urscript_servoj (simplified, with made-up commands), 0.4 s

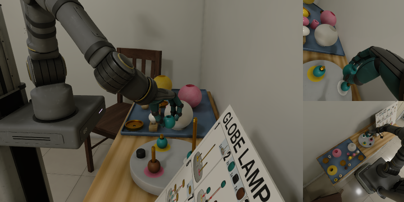R joints 54 22 17 110 57 56 -119, 455 -131 143, 18 16 -97, 71 66 25, 26, tips 13 20 104, 18 58 105, 4 58 105. Torso joints 505. Base. Camera 479 -659 410, -12 92 -38, 99 12 -3
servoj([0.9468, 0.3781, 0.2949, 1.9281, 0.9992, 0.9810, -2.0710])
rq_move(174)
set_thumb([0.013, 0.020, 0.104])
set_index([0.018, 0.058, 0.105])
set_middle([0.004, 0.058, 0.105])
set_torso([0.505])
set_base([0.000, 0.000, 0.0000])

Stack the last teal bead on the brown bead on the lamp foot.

servoj([1.0520, 0.3727, 0.2142, 1.9156, 0.9908, 1.0436, -2.0925])
rq_move(221)
set_thumb([0.014, 0.036, 0.100])
set_index([0.017, 0.048, 0.102])
set_middle([0.004, 0.052, 0.103])
